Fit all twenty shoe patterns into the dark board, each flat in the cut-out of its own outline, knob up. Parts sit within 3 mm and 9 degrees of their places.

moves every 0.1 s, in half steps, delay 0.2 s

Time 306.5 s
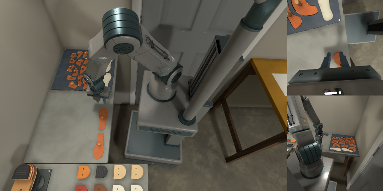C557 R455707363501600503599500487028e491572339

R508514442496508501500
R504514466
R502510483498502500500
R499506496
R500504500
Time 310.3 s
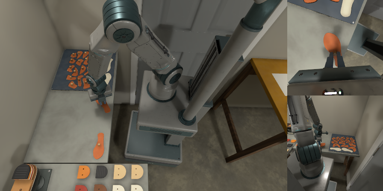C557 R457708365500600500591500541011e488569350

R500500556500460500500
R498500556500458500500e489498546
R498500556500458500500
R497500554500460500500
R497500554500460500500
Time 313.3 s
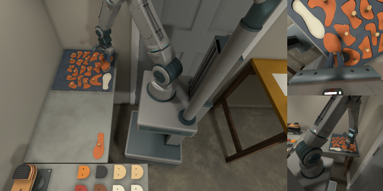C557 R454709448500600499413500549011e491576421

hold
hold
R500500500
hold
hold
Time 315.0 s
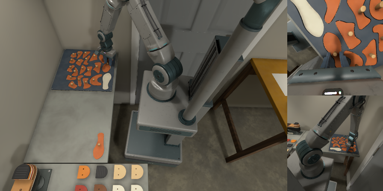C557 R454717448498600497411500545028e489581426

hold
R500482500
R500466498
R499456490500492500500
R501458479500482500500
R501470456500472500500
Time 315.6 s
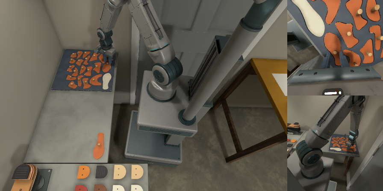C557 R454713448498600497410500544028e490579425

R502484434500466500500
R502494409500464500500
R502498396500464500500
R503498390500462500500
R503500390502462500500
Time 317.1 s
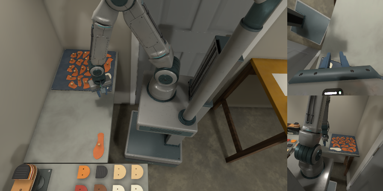C557 R455707375500600499412500453028e485567386

R503500390500462500500
R503500390500462500500
R503500390500464500500
R503500390500464500500
R503500390498462500500
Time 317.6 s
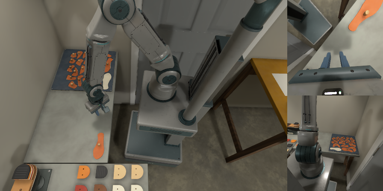C557 R456707346501600500433500426028e483568369

R503500392498462500500e494516444
R503504398500462500500e494520444
R502506404500464502500
R502510425500466500500
R501512446498470500500
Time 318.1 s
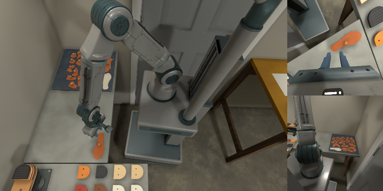C557 R456708318501600500461500408028e481572354

R500514469498478500500
R500512484498486500500
R500506494
R500504500500498500500
hold
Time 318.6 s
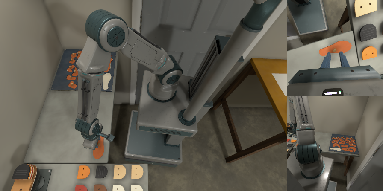C557 R456711308501600500481500402028e478577348

R500500500
hold
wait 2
R500510502
R501520504
R501526504
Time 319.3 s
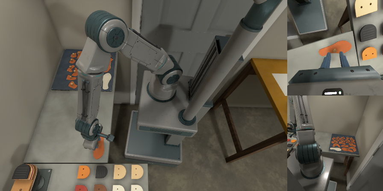C557 R456711308500600500481500402028e478578347

R500524502
R500518500
R500512500
R500506500
hold
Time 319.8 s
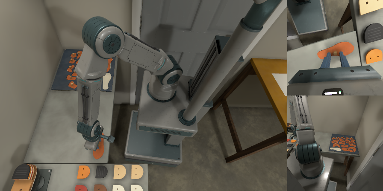C557 R457717308501600500481500402028e476581345

hold
R500500500500500500472
hold
hold
hold
hold
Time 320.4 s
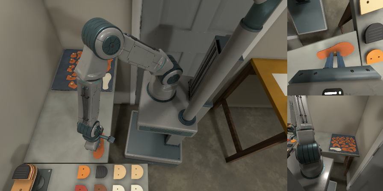C557 R457717308501600500481500402011e475581344

hold
R500482500
R500464500
R499454504500508500500
R501458510500520500500
R499470521500530500500
R499484529500536500500
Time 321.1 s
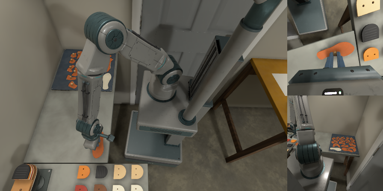C557 R456711308500600500479500402011e478577348

R498496540500540500500
R499500546500540500500
R498500550502540500500
R498498550502540500500
R500500549500540500500
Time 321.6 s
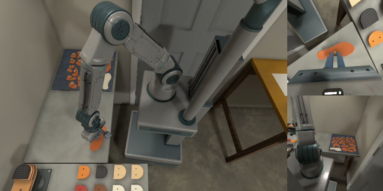C557 R456708317500600499449500414011e482573352

R500500549500540500500
R501500551500540500500
R498500550500540500500
R500500549500540500500
R498498550502540500500
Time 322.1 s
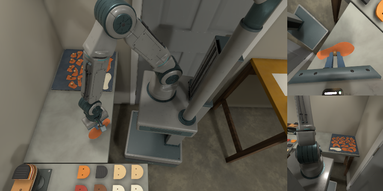C557 R456707331500600499420500440011e484569357

R498498550502540500500
R498500550500540500500
R500500549500540500500
R500500549500540500500
R500500549500540500500
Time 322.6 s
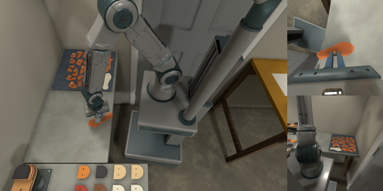C557 R456707342500600500405500469011e485568361

R500500549500540500500
R498498550500540500500
R500500548502540500500
R500500549502540500500
R500500549500538500500
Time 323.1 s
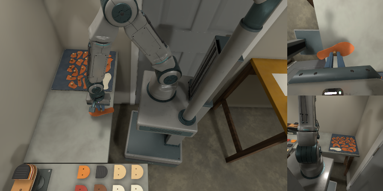C557 R456707355500600499400500505011e486567366

R498500550500540500500
R498500550500540500500
R500500548500540500500
R500500549500540500500
R500500549500540500500
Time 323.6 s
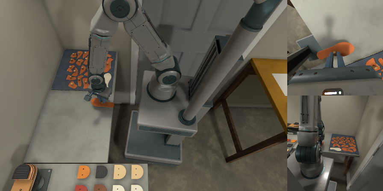C557 R456707368500600500408500540011e485566372

R500500549500540500500
R500498549502540500500
R500498549502540500500
R498500550500540500500
R498500550500540500500e496502517
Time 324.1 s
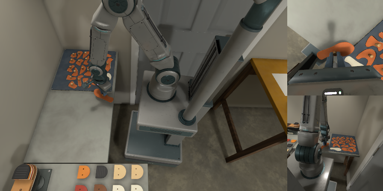C557 R456707381500600500429500570011e485566378

R500500549500540500500e498502515
R500500548500540500500e498502515
R500500549500540500500
R500500549500538500500
R500500549502540500500
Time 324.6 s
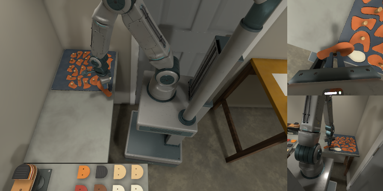C557 R456707393500600500458500591011e485567383

R500500549502540500500
R499500546500540500500
R500502541500540502500
R501506535500536502500
R500508525500532500500
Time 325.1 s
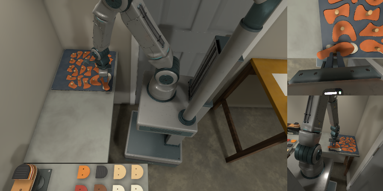C557 R456707406500600500493500600011e484568387

R500508515500524500500
R500506506500514500500
R500504502500506500500
hold
R500502500
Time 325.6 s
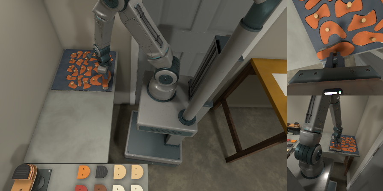C557 R456709412499600500518500598011e482570390

hold
hold
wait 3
R500510500
R500520502500502500500
R500526502
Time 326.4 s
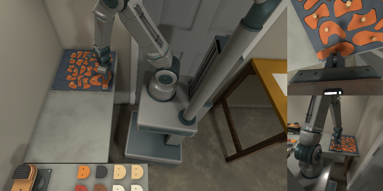C557 R456710412499600500519500598011e482570390

R500522500
R502518500
R500512500500500500517
R500508500
hold
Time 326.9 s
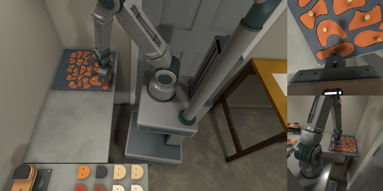C557 R456715412499600500520500598011e478573393

hold
hold
hold
R500478500
R500454500500498500500
R497436503500494500500
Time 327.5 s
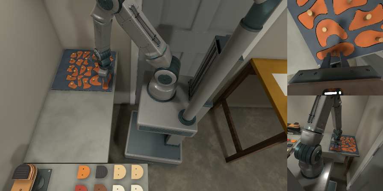C557 R456715412500600500520500598028e478573393

R492428508500490500500
R480420518500486500500
R471416524500482500500
R461418533500480500500
R454424539500480500500
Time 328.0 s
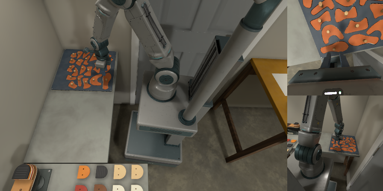C557 R454698414499600500512500599028e488565387

R453426541502480500500
R453426541502480500500
R453424541500480500500
R453424541500480498500
R454428539500480498500
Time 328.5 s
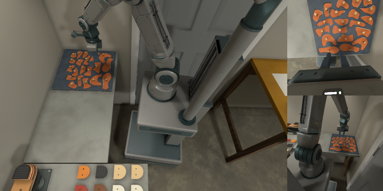C557 R442678424499600500493499600028e496561386

R459436533500480500500
R468450527500482500500
R476462520500484500500
R485478512500488500500e494502500
R493490506500492502500e495502497
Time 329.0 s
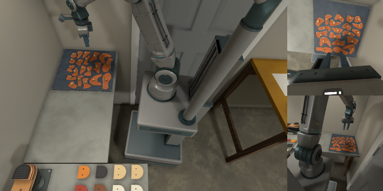C557 R432661433500600500476500597028e496561389

hold
R500498500
R500498500500500500500
R500500500
hold
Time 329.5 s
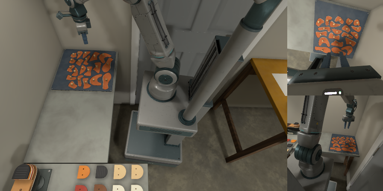C557 R431659434500600500471500596028e495561389

hold
hold
hold
hold
hold
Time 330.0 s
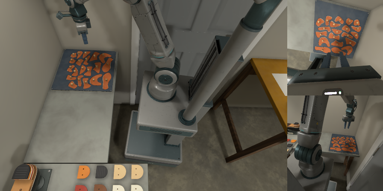C557 R431659434500600500471500596028e495561389

hold
hold
hold
hold
hold
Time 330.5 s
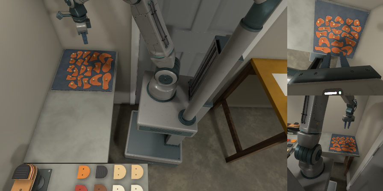C557 R431659434500600500471500596028e495561389

done
